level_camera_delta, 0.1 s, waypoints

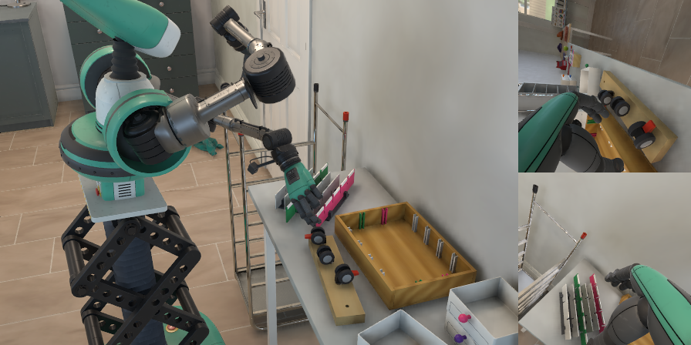R -13 532 1487, 0 100 0, 91 0 40, 96, tips 15 -12 123, 21 106 124, 4 106 125, -13 107 122, -28 104 102. L 120 798 1199, 57 82 -3, 6 0 100, 62, tips 15 -8 125, 23 -85 126, 6 -85 125, -10 -40 66, -22 -39 60. Base. Camera 927, -2 49 87, 100 3 0

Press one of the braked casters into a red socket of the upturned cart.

R499500500500500500500 L501503500500500500499t500500499i500501500m500501500r500500498l500500500 B500500500
